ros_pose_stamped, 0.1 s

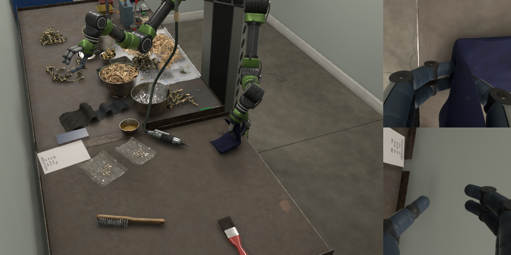R 827 -407 354, 89 -22 -39, 38 -9 92, 45, tips 0 -32 145, 12 31 146, -12 31 146. L 612 345 54, -6 6 -100, 71 -70 -9, 0, tips 0 18 147, 12 1 139, -12 1 140. Camera 2031 684 1286, -71 -29 -64, -40 92 2
right_pose: {position: {x: 0.8270, y: -0.4074, z: 0.3542}, orientation: {x: 0.657, y: 0.514, z: 0.338, w: 0.435}}
right_gripper: {position: 0.0454}
right_thumb: {thumb_x: 0.0000, thumb_y: -0.0317, thumb_z: 0.1454}
right_index: {index_x: 0.0115, index_y: 0.0308, index_z: 0.1464}
right_middle: {middle_x: -0.0115, middle_y: 0.0308, middle_z: 0.1464}
left_pose: {position: {x: 0.6120, y: 0.3449, z: 0.0540}, orientation: {x: -0.921, y: -0.387, z: 0.017, w: 0.041}}
left_gripper: {position: 0.0000}
left_thumb: {thumb_x: 0.0000, thumb_y: 0.0176, thumb_z: 0.1470}
left_index: {index_x: 0.0115, index_y: 0.0014, index_z: 0.1393}
left_middle: {middle_x: -0.0115, middle_y: 0.0009, middle_z: 0.1399}

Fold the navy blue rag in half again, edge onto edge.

right_pose: {position: {x: 0.8269, y: -0.4075, z: 0.3543}, orientation: {x: 0.657, y: 0.514, z: 0.338, w: 0.435}}
right_gripper: {position: 0.0457}
right_thumb: {thumb_x: 0.0000, thumb_y: -0.0318, thumb_z: 0.1454}
right_index: {index_x: 0.0115, index_y: 0.0305, index_z: 0.1466}
right_middle: {middle_x: -0.0115, middle_y: 0.0305, middle_z: 0.1466}
left_thumb: {thumb_x: 0.0000, thumb_y: 0.0114, thumb_z: 0.1451}
left_index: {index_x: 0.0115, index_y: 0.0028, index_z: 0.1388}
left_middle: {middle_x: -0.0115, middle_y: 0.0024, middle_z: 0.1393}
